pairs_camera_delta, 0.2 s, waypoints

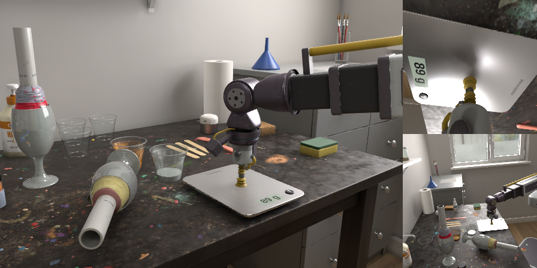R 85 110 775, 0 96 26, -87 -13 47, 40. Camera 328, 0 -96 -27

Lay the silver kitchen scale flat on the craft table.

position x=+0 y=-1 z=+0
